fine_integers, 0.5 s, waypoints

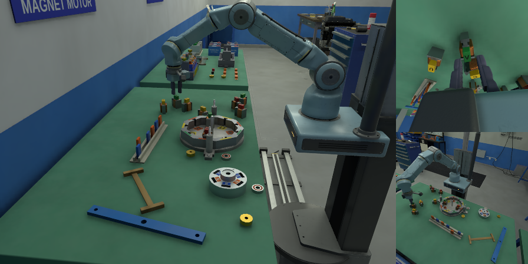R 692 -77 79, 0 0 -100, -68 -73 0, 25. Base. Camera 447 1223 498, 9 -90 -43, -99 -11 1
69224,-7653,7862,29204,-11529,56,2545,0,0,0

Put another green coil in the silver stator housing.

69082,-7852,5622,29014,-11999,50,2545,0,0,0
